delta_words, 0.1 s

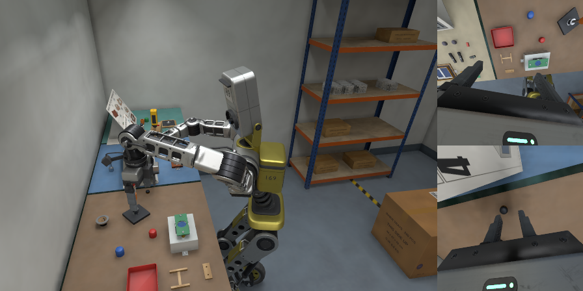R -350 934 1227, 1 100 0, 98 -1 21, 35. L -240 594 725, 0 100 0, 13 0 99, 110. Base. Camera 991, 1 49 87, 100 -2 0

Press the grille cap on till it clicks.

R left 7 down 11 away 1 tipaway 0 L right 0 B500500500
